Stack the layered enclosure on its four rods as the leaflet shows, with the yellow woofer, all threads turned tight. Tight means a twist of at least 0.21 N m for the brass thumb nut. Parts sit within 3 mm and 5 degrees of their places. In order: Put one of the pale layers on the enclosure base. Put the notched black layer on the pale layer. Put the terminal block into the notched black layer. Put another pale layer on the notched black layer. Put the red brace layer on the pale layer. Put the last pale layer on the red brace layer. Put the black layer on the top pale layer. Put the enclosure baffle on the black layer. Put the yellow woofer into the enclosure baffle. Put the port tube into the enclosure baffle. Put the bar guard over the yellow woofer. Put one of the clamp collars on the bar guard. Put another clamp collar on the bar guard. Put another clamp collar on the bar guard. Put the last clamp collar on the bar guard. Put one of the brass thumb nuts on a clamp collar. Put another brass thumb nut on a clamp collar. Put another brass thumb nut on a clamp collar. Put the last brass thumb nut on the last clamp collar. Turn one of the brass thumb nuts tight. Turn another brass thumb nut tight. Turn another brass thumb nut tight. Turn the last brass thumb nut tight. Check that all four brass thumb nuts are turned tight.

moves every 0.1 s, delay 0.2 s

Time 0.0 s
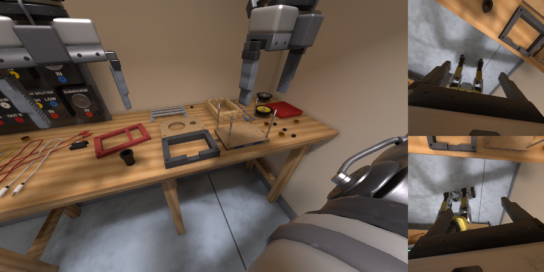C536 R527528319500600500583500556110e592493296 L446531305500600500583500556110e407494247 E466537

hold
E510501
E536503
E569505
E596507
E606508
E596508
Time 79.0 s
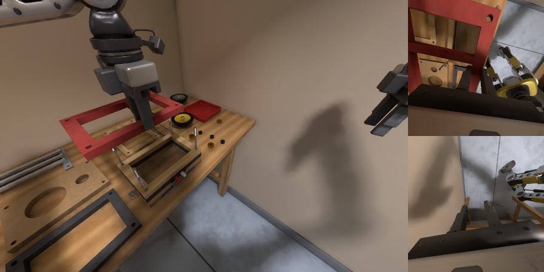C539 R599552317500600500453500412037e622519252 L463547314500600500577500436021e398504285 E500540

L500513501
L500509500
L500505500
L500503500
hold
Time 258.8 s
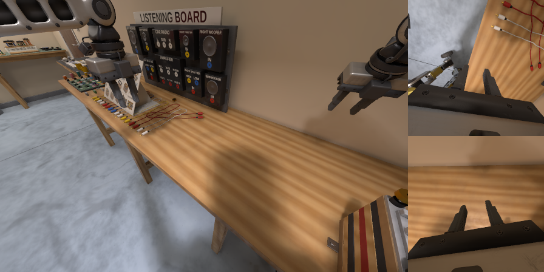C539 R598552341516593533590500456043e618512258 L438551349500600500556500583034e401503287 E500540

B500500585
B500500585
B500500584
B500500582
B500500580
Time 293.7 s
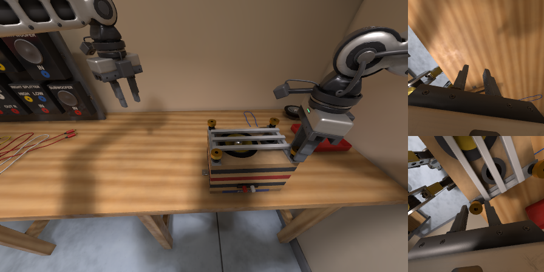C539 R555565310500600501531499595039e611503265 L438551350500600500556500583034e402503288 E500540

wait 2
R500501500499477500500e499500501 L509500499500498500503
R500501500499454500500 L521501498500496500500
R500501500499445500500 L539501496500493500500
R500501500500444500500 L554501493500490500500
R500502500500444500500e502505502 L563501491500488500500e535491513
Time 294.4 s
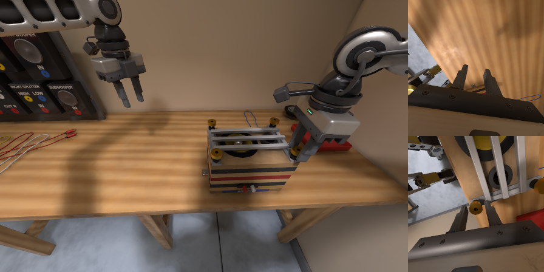C539 R555565310500600500498500600039e611503266 L443551349500600500553500585037e404503289 E500540

R500501500499444500500 L565501491500487500500e541490512
R499501499499444500500 L565501492500487500500e544493511
R499501499499445500500 L564501492500487500500e546497510
R499501499500445500500 L560502492500488499500e546499508
R500500500500444500500 L554504493500489499500e543501504
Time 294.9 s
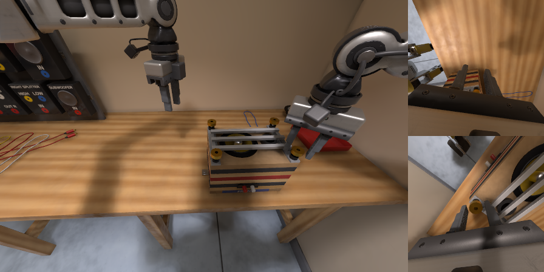C539 R555565310500600500408500539039e612507267 L479552344499600500531500595037e429499297 E500540

R500500500500444500500 L541506495500492500500
R500500501500445500500 L527508497500495500500
R500500500500445500500e501504501 L513508498
R500500500500444500500 L503506500501499499500
R500500500500444500500 L500503500
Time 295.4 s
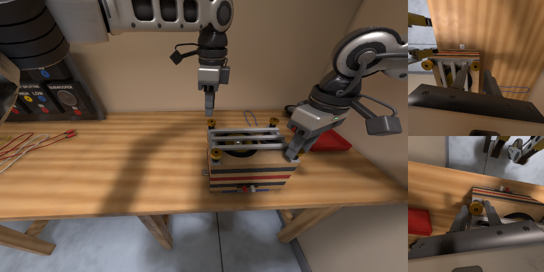C539 R555565310501600500420501440039e613510268 L502555341499600499516501599037e445500298 E500540

R500500500500445500500e500503501
R499500501500445501500
R495500500500444501500
R494502499499443500500
R498501500499444500500e500502502
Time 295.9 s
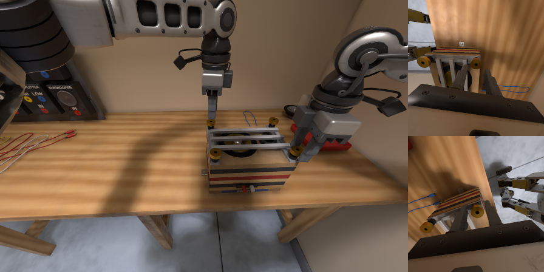C539 R555565310500600501511501401039e613513268 L502556341500600500515500599037e444500299 E500540

R500501500499444500500
R500501499499444500500
R499501499499444500500e502504500
R500501500500444500500
R500500500500444500500
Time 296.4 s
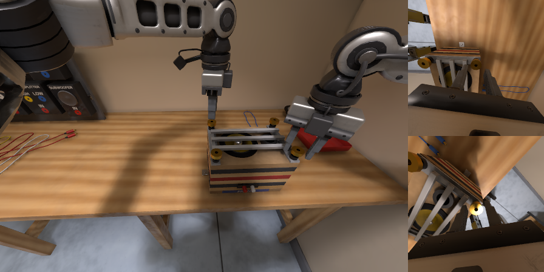C539 R555565310501600500587500451039e614515269 L502556341500600500515500599037e444500299 E500540

R500500500500446500500e500503501
R500500500500451500500
R500500500500458500500
R501500500500475500500
R500500500500491500500
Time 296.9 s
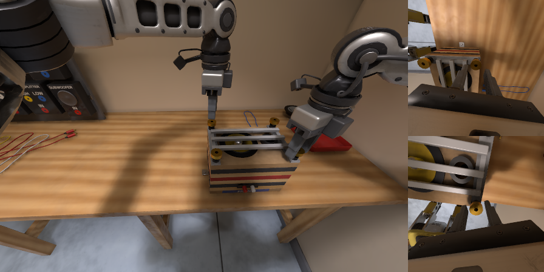C539 R555565310500600500584500555039e614517270 L502556341500600500515500599037e444500299 E500540

R500500500
hold
R500500500500501500497 L500501500
R500499500 L500503500
R500498500 L499507500
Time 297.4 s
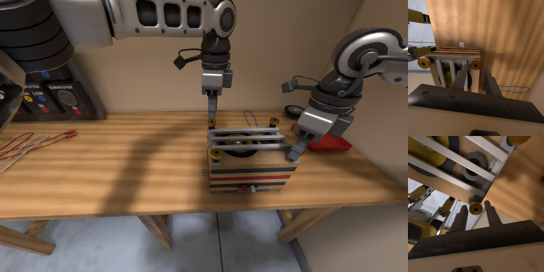C539 R555565310500600500574500567039e614518270 L502556341500600500515500599037e444500299 E500540

R500497500 L499513500500501500500
L500518500500502500500
L500517500
L500512500
L500506500
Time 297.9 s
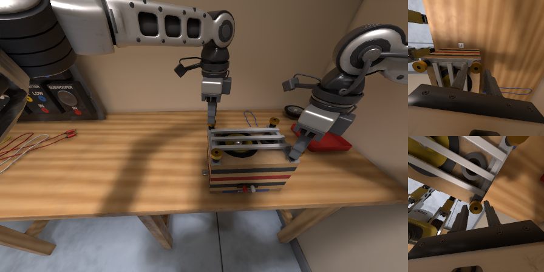C539 R555565310500600500575500567036e614517270 L502562341500600500517500599037e443503300 E500540

hold
hold
R500500500500500500464 L500500500500501500463
hold
hold
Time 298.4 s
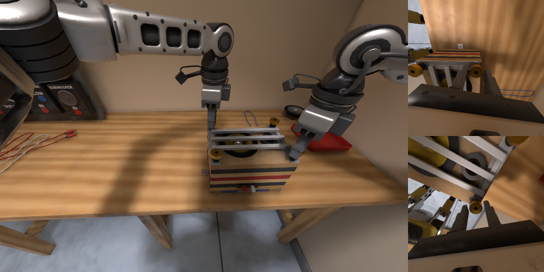C539 R555565310500600500575500566031e614517270 L502564341500600500518500598037e443504300 E500540

hold
R500500500500504500500 L500500500500503500500
R500500500500523500500e499495499 L500500500500522500500
R500500500500543500500 L500500500500543500500
R500500501500552500500 L500500500500552500500e499506503
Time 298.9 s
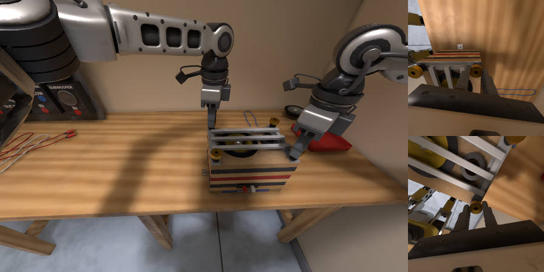C539 R555565310500600500584500555028e614517269 L502564341500600500531500595026e443505301 E500540

R500499501500554500500 L500500500500554500500
R500499500500554500500e499495499 L500500500500554500500
R500499500500554500500 L500500500500554500500
R500499500500555500500 L500500500500554500500e500505502
R500499501500555500500e500494498 L500500501500554500500
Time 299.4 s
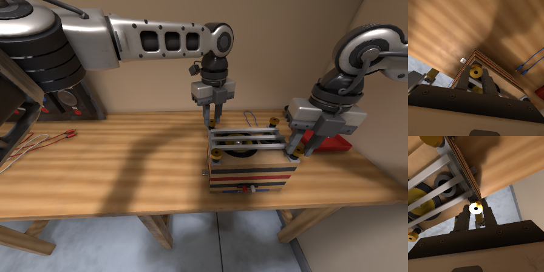C539 R555565310500600500591500459028e614515269 L502564341500600500597500524026e441509302 E500540

R500499501500554500500 L500500501500554500500
R500499501500554500500 L500500501500554500500
R500499500500555500500e499495498 L500500500500554500500e500505502
R500499500500555500500 L500500500500554500500
R500499500500554500500 L500500500500554500500
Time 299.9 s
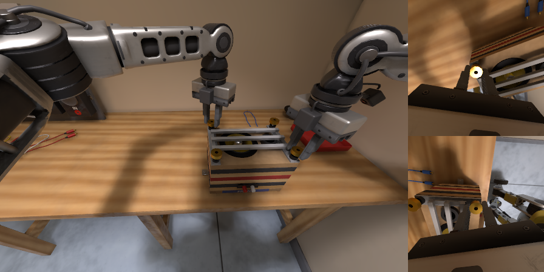C539 R555565310500600500512500401028e613512268 L502565341500600500572500430026e441512303 E500540

R500499500500554500500e499494498 L500500500500554500500e501504502
R500499500500555500500 L500500500500554500500
R500499500500555500500 L500500500500554500500
R500499500500554500500e499494498 L500499500500554500500e501503501
R500499500500554500500 L500499500500554500500
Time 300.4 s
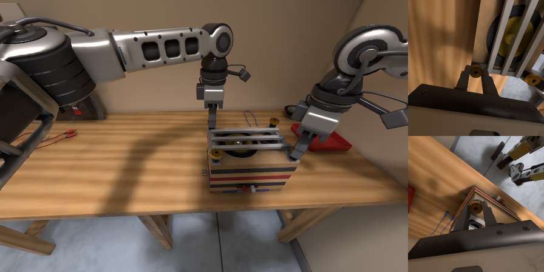C539 R555565310500600500428500431028e613510268 L502565341500600500488500401026e441514304 E500540

R500499500500554500500 L500499500500554500500
R500499500500555500500e499494498 L500499500500554500500e501503501
R500499500500555500500 L500499500500554500500
R500499500500554500500 L500499500500554500500
R500499500500554500500e498493498 L500499500500554500500e500502500
